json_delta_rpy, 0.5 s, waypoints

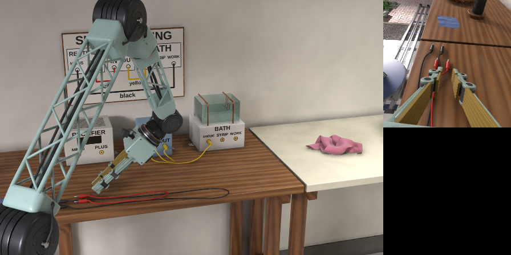R 675 91 48, -31 65 -69, 90 43 0, 27. Base. Camera -991 -697 948, 90 25 -35, 26 -97 0

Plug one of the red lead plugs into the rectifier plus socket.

{"arm": {"position": {"x": -18.8, "y": 37.1, "z": -15.2}, "rotation": {"roll": 0.1, "pitch": 0.0, "yaw": 1.7}}, "base": {"forward": 0.1, "left": 0.0, "turn_left": 0.0}}
